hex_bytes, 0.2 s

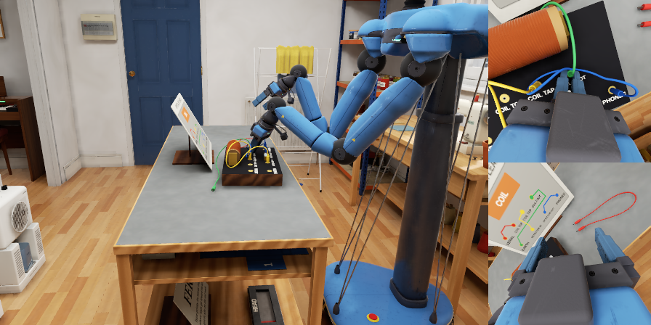R 80 264 1691, -72 66 21, 50 28 82, 94. L 36 423 1478, -42 87 25, 51 -1 86, 11. Base. Camera 493, 0 31 95, 100 -1 0

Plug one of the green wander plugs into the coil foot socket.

80080080080080080000080D8017EA8177F87FABCE800800800
